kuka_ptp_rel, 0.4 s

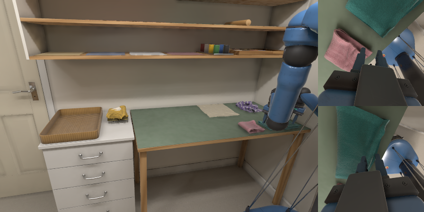R joints 9 -6 118 1 -105 53, 408 -262 61, 11 0 -99, -88 -47 -10, 24. L joints -42 10 100 -4 -106 -21, 408 -57 66, 10 0 -100, -88 -47 -9, 30. Torso joints 701. Base. Camera -542 941 620, 91 -21 -36, -21 -98 2

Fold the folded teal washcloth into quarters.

R: PTP_REL {A1 -6.85, A2 2.75, A3 -2.31, A4 -1.56, A5 -2.40, A6 -7.22}
R: GRIP(28.0)
L: PTP_REL {A1 5.13, A2 -0.83, A3 1.95, A4 1.86, A5 -1.70, A6 8.51}
L: GRIP(30.2)
